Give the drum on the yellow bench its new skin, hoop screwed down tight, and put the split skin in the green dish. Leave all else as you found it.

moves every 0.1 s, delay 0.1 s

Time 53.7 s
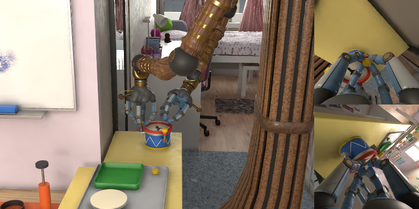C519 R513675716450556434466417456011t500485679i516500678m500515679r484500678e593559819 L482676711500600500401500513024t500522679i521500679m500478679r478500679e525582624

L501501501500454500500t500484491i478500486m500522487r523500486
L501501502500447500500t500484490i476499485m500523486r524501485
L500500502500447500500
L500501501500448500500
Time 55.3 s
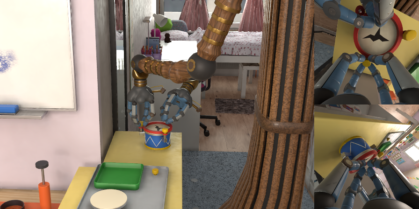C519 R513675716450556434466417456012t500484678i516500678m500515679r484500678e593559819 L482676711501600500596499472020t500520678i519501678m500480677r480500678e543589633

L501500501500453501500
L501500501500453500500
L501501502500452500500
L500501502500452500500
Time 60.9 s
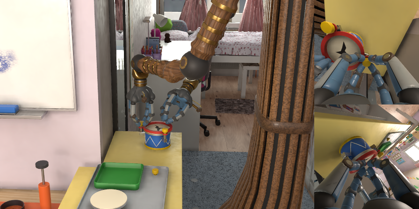C519 R513675716450556434466417456011t500484679i516500678m500515679r484500678e593559819 L482676711501600500461500408020t500520678i520500678m500481678r481500678e537587629

L501500501500451500500
L501501502500451500500
L500501502499450500500
L501501501499450500500
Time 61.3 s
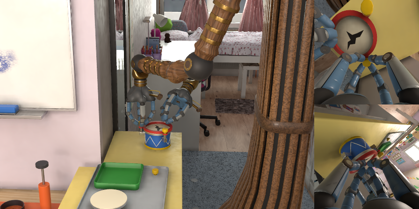C519 R513675716450556434466417456011t500484679i516500678m500515679r484500678e593559819 L482676711501600501535500406020t500520678i520500678m500481678r481500678e541588631

L501500501500451500500
L501500502500451500500
L501500502500451500500
L501500502500451500500
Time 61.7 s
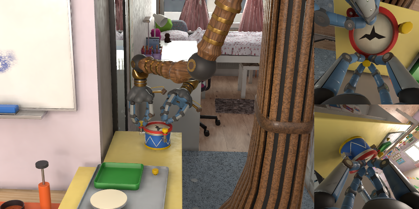C519 R513675716450556434466417456011t500484679i516500678m500515679r484500678e593559819 L482676711501600500590500456020t500520678i520500678m500481678r481500678e544589633

L501501501500452500500
L500501501500453500500
L501500502500453500500
L501500502500453500500
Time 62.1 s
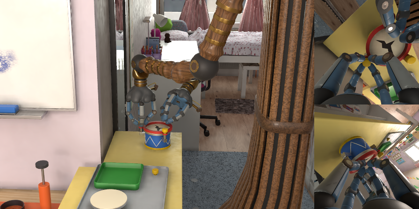C519 R513675716450556434466417456011t500484679i516500678m500515679r484500678e593559819 L482676711500600501596499527020t500520678i520500678m500481678r481500678e546589634

L501500501500453500500
L501500501500452500500
L500500501500452500500e507504493
Rt500495502 L501501502499453500500
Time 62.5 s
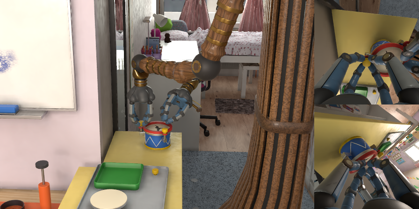C519 R513675716450556434466417456011t500484679i516500678m500515679r484500678e593559819 L482676711500600501553499585020t500520678i520500678m500481678r481500678e547589635

L500501502499453500500
L501501502500454500500r524501486
L501501501500469501500
L501500501500488501500
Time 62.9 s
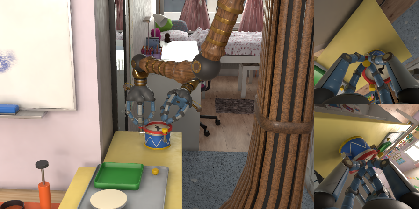C519 R513675716450556434466417456011t500485678i516500678m500515679r484500678e593559819 L482676711500600500488500599020t500520678i520500678m500481678r481500678e548590636

L501498501
L501495501
L501494501
L501494501
